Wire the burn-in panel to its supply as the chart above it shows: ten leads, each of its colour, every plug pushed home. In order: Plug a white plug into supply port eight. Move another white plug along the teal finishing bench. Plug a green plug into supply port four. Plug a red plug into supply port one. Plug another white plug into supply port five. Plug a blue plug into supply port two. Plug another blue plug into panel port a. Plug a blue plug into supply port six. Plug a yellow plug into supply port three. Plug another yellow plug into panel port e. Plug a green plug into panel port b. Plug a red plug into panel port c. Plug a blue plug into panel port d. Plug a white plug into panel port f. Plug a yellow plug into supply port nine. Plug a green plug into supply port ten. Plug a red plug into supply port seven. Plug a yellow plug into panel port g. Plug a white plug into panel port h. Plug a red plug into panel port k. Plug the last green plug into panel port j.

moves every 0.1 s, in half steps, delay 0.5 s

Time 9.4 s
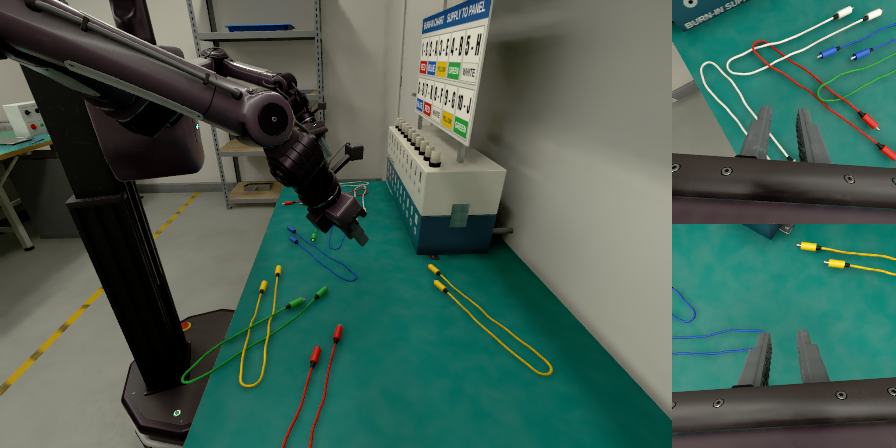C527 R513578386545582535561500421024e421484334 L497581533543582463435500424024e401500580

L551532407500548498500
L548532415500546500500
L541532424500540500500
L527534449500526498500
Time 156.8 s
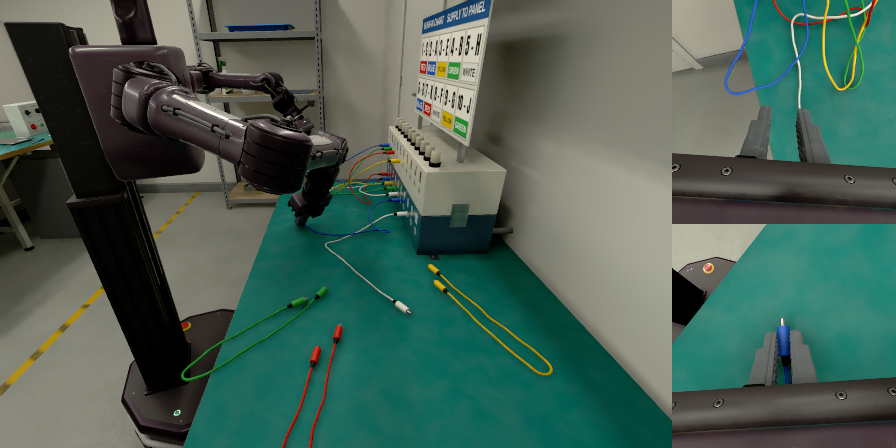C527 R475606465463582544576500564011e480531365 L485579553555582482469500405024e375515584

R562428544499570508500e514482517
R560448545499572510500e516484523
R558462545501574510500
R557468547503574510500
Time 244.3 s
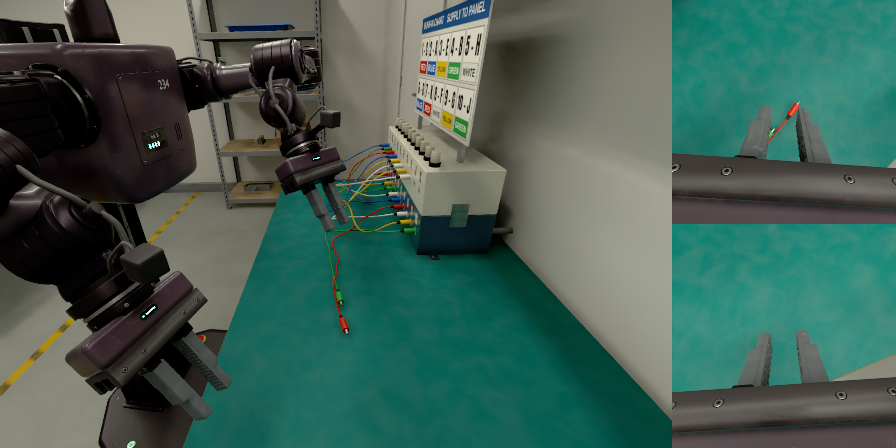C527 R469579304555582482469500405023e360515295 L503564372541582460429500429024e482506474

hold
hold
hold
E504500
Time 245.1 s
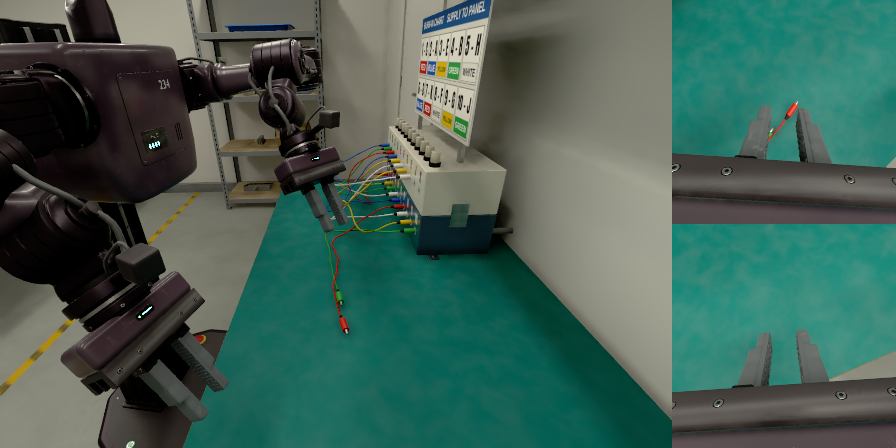C527 R470579304555582482469500405023e360515295 L503564372541582460430500429024e482506474

E607500
E588500
E556500
hold
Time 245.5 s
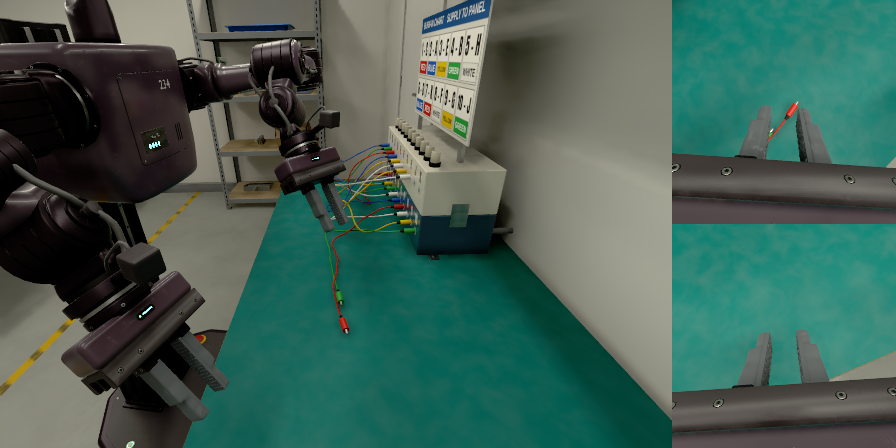C527 R470579304555582482469500405023e360515295 L503564372541582460430500429024e482506474

hold
hold
hold
hold
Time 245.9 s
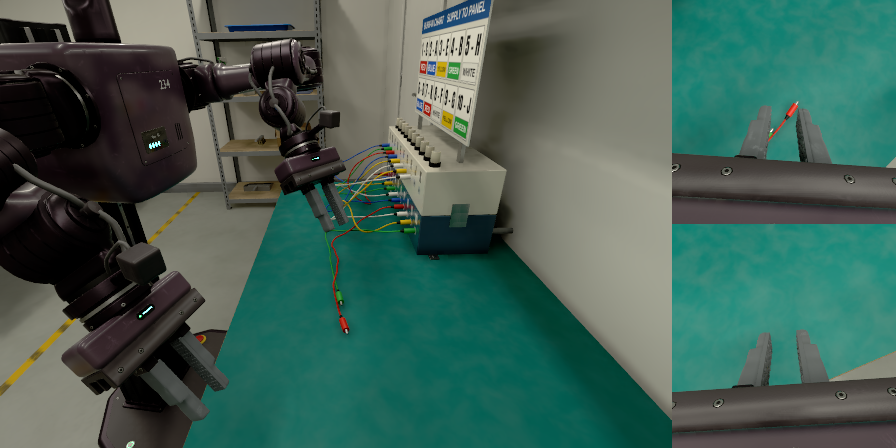C527 R470579304555582482469500405023e360515295 L503564372541582460430500429024e482506474

hold
L500514496500510500500
L501532488500520500500
L503552482500532500500
L505568476500540500500
L506582472498544500500e502544504
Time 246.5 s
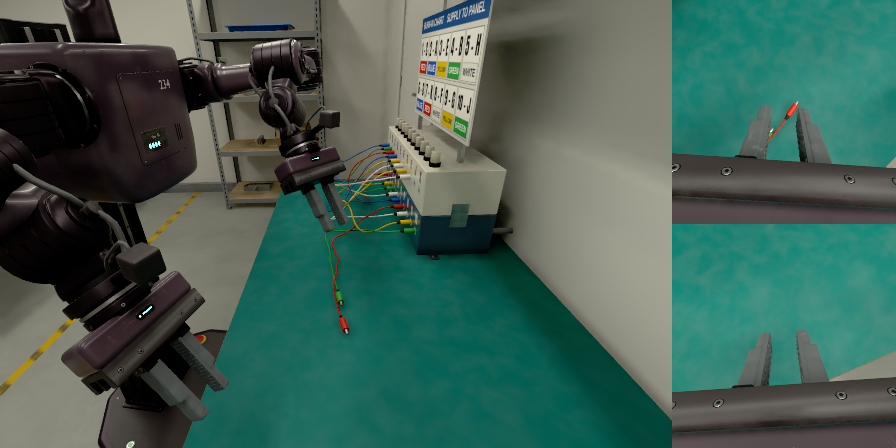C527 R470579304555582482469500405023e360515295 L503564372541582460430500429024e482506474

L506590472498544500500e500542496
L505584478498538500500e499538488
L501574482498530500500
L501556490500518498500
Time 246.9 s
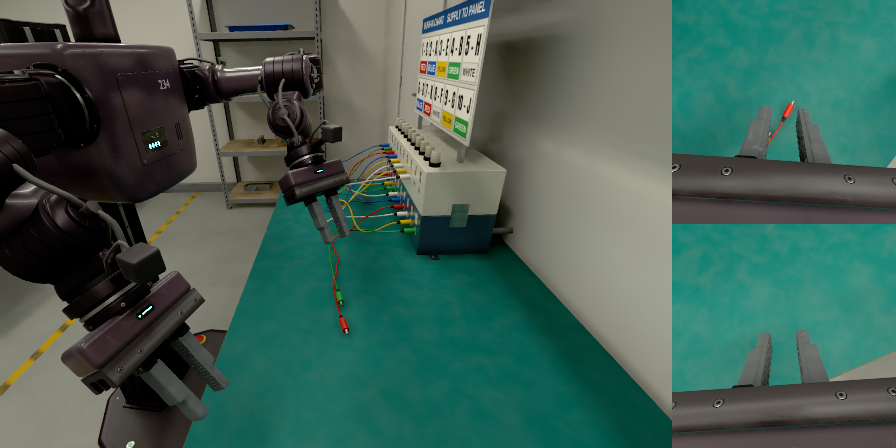C527 R470579304555582482469500405023e360515295 L504573369532582453418500443024e483513476

L498542498500508498500
L498520502
hold
R498498502 L500498502
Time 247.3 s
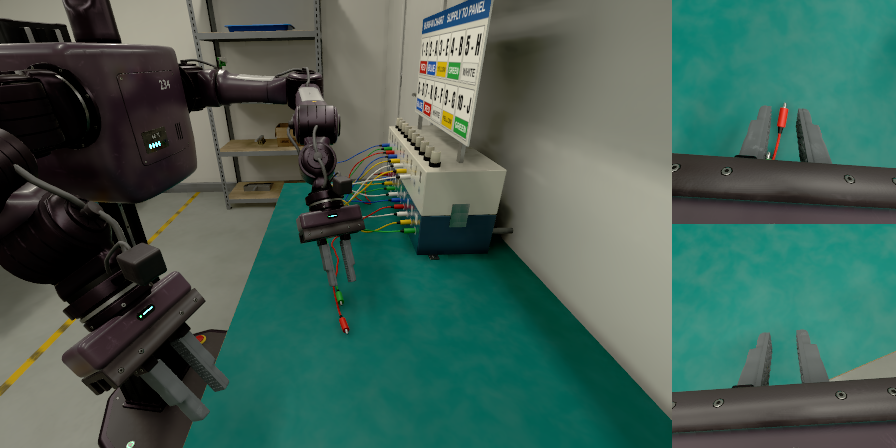C527 R470579304555582482469500405023e360516295 L505590363518582446405500468024e483519474

hold
L498502502
L498512502
L498522502500498500500
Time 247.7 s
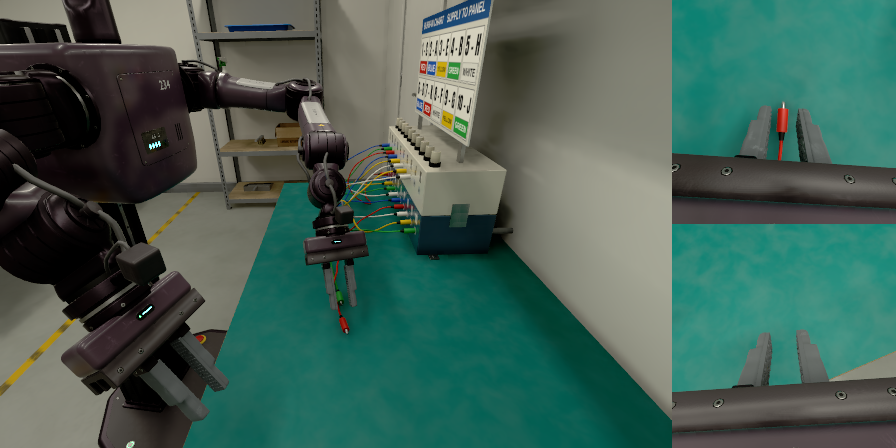C527 R470579304555582482469500405023e360516295 L505599362514582444403500477024e482524472

L498530500
L498532500
L498528502
L500522504
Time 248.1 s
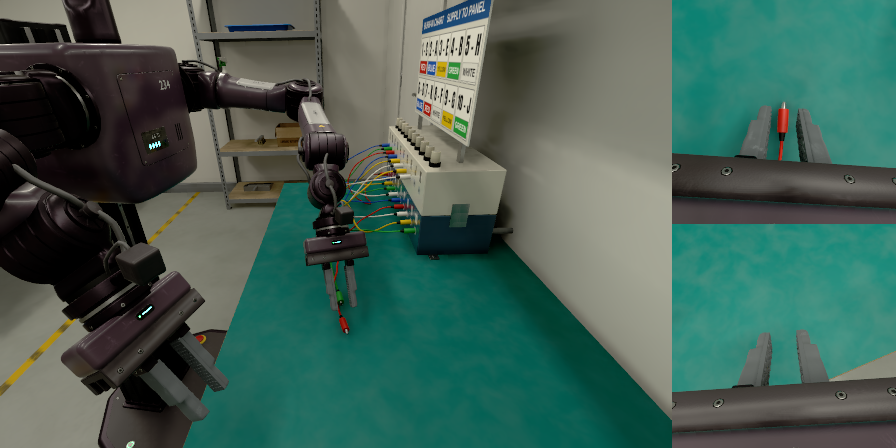C527 R470579304555582482469500405023e360516295 L506600362514582444403500476024e482524472

L498512504
L498504502
hold
L498498502500500500476
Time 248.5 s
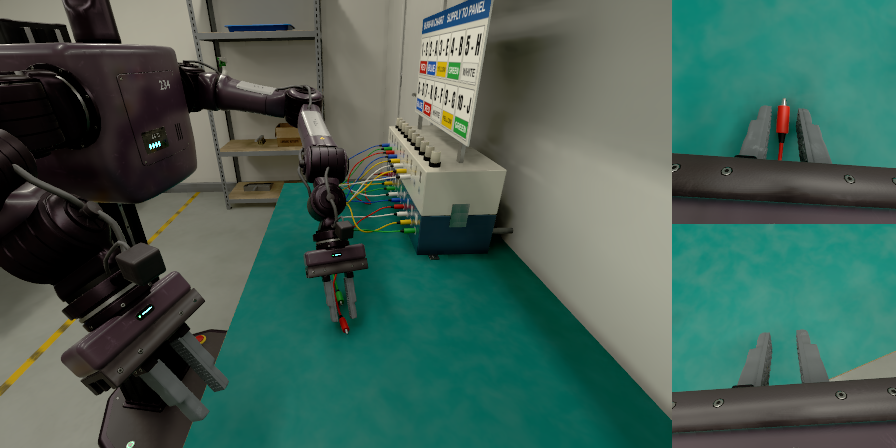C527 R470579304555582482469500405023e360516295 L505608361514582445403500476024e481529471

hold
hold
hold
hold
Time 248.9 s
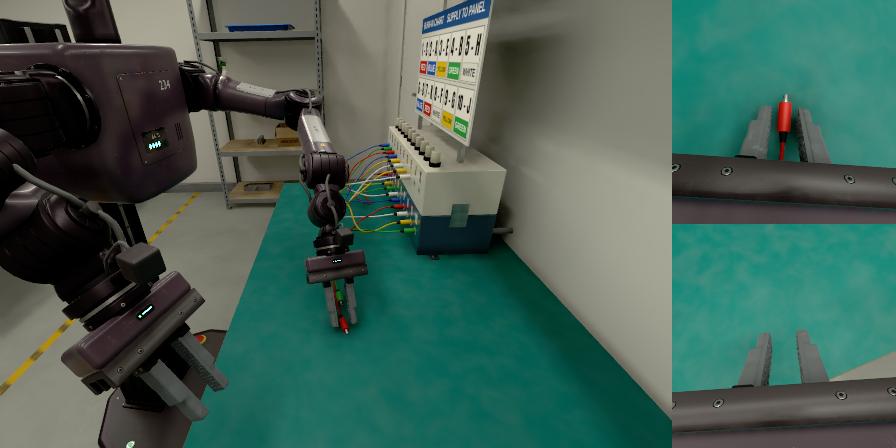C527 R470579304555582482469500405023e360516295 L506610362514582445403500476024e481530471

hold
hold
hold
L500478502
L500456504500498500500e504476506
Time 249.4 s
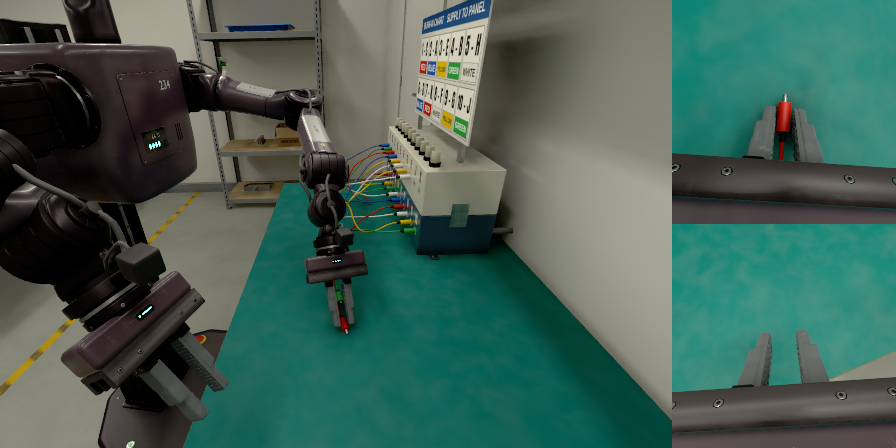C527 R470579304555582482469500405023e360516295 L505610362514582445403500476012e481530471

L505440514500492500500e505468514
L511430525500486500500e505466524
L520420541500476500500e504464532
L527414556500468500500e502462540
L528418568500462502500e501460548
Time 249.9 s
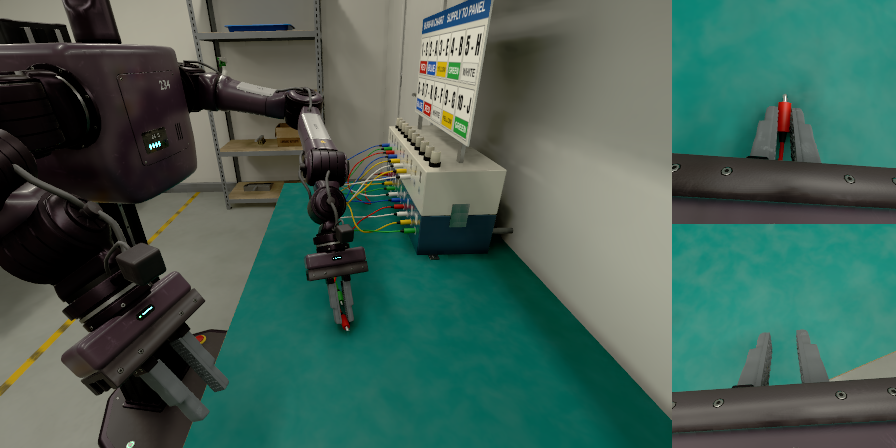C527 R470579304555582482469500405023e360516295 L506606362514582444403500475012e481529471

L530422576500458500500
L531438588500454500500
L531452596500448500500
L531464602500446500500e490476542
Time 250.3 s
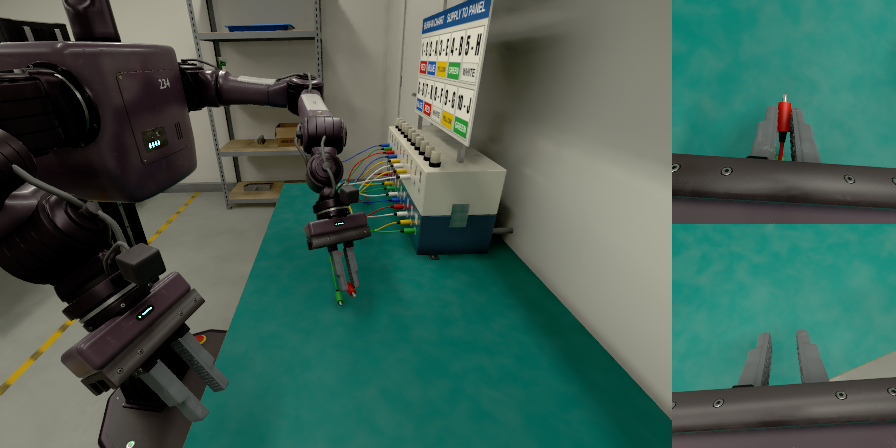C527 R470579304555582482469500405023e360515295 L510588370524582448409500459012e482519480

L532468604502446500500
L532474608502444502500
L532478608500442500500e489468525
L530482608500444500500e487444517
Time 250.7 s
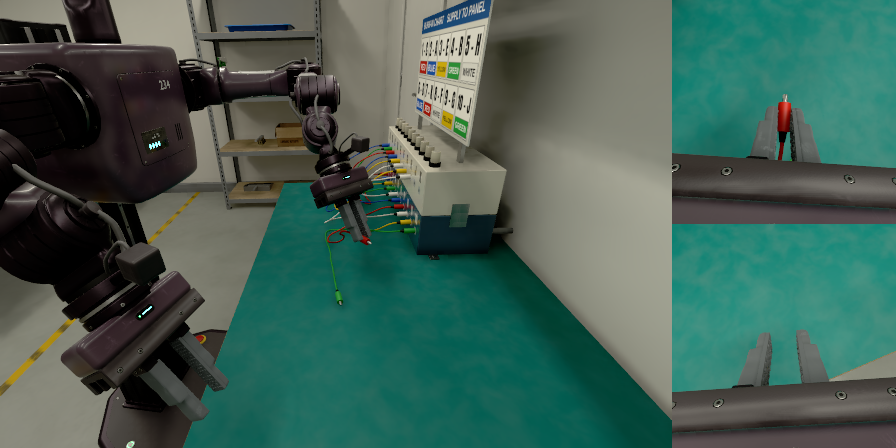C527 R470579304555582482469500405023e360516295 L516575386538582457425500433012e482514489

L530486604502446500500e485436511
L533494586502454500500e490452501
L539502562500466500500e496480498
L544512536500482500500e502502494
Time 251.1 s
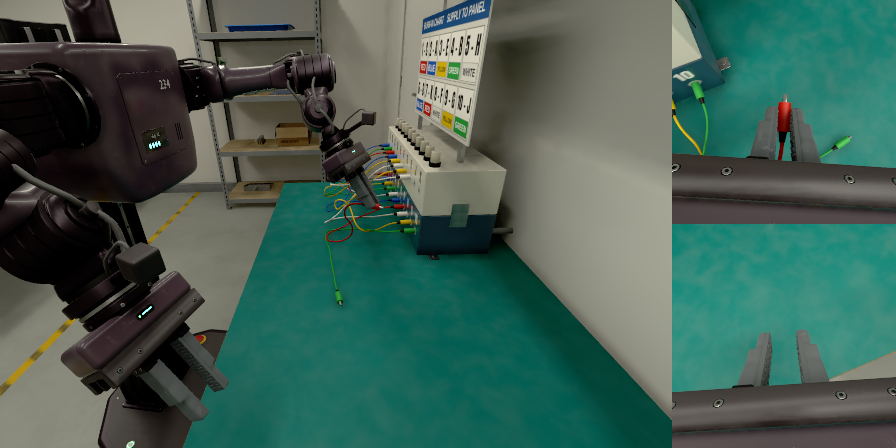C527 R470579304555582482469500405023e360516295 L524568411554582479464499407012e478507499

L547518519500492500500
L544518506500498500500
L536516502
L520510501
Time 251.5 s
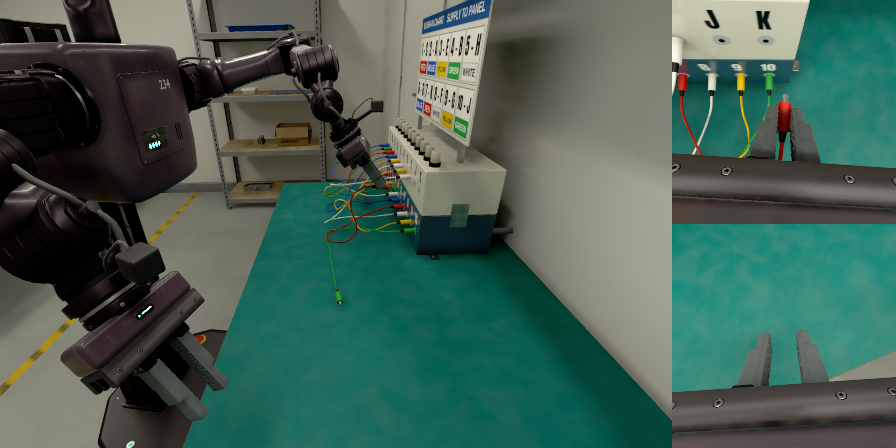C527 R469579304555581482469500405023e360516295 L531567428558582497495500400012e476498501

hold
hold
hold
L504496500
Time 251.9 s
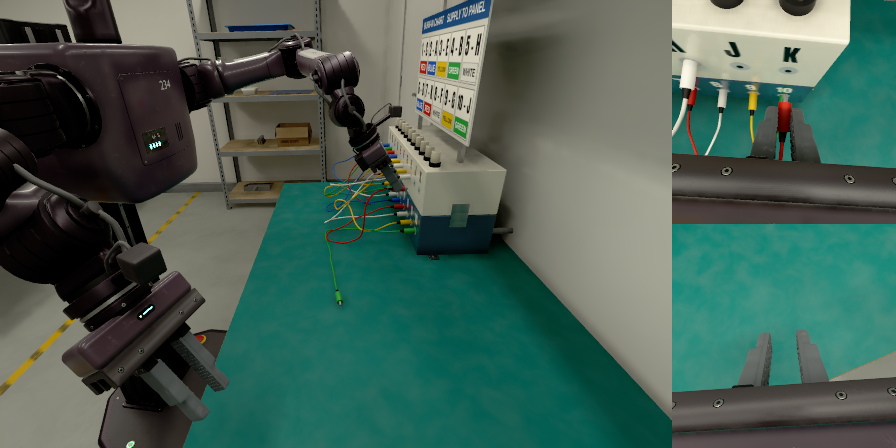C527 R470579304555582482469500405023e360516295 L541570432557582501501500400012e477499500

L510494501
L512496501
L514498503
L516498503500500498500
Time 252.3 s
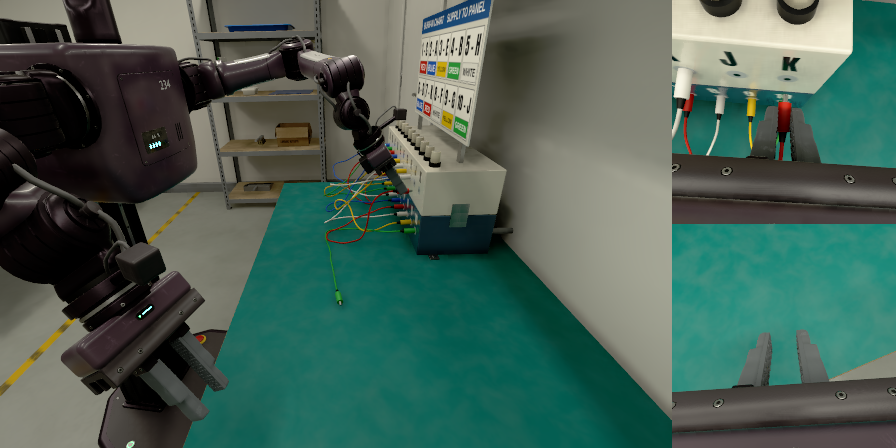C527 R469579304555582482469500405023e360516295 L543571432557582501501500400012e477500499

L514498503
L514498503
L518496501
L518496501
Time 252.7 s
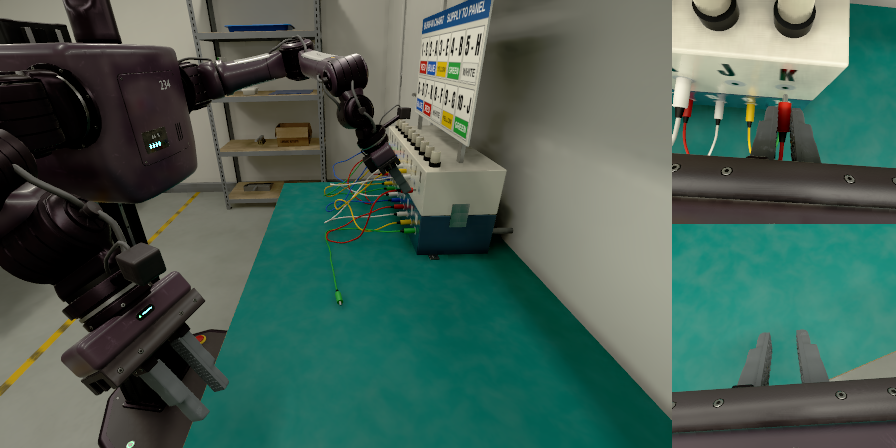C527 R470579304555582482469500405023e360516295 L545571432557582500501500400012e477500498

L520496501
hold
L510496503
L500496502
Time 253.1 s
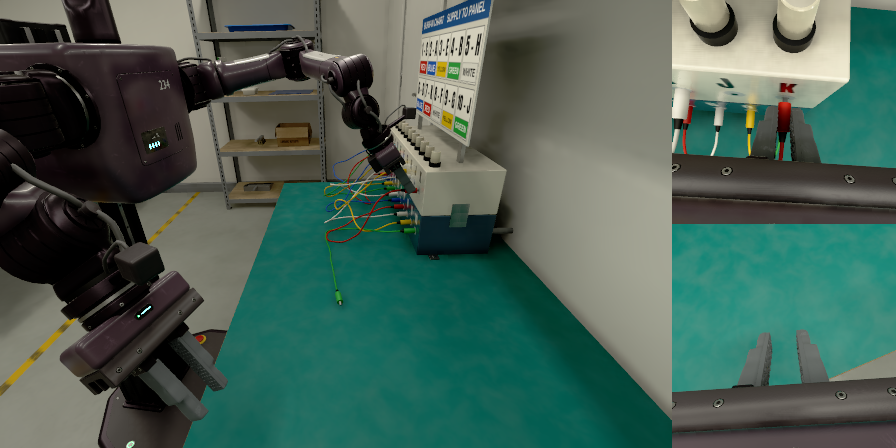C527 R469579304555581482469500405023e360516295 L548571432557582501501501400012e478501497

L492496502
L492496502
L492496502
L492496502
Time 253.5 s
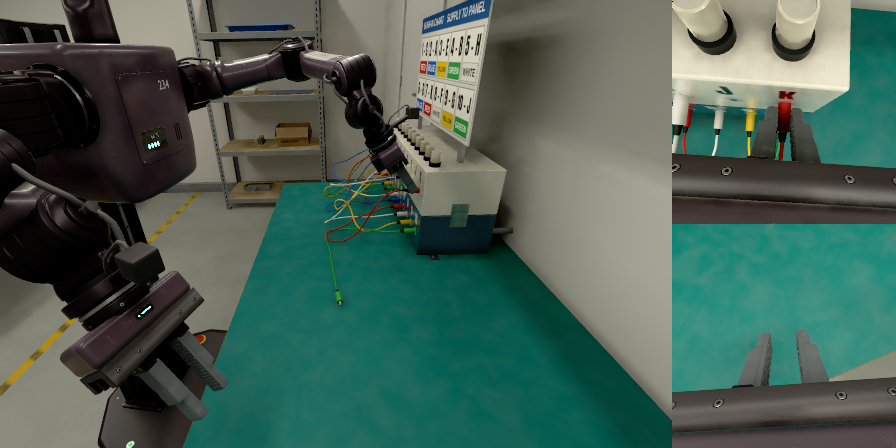C527 R469579304555581482469500405023e360516295 L549571432557582501501501400012e478501496

hold
L492496502500500500513
hold
hold
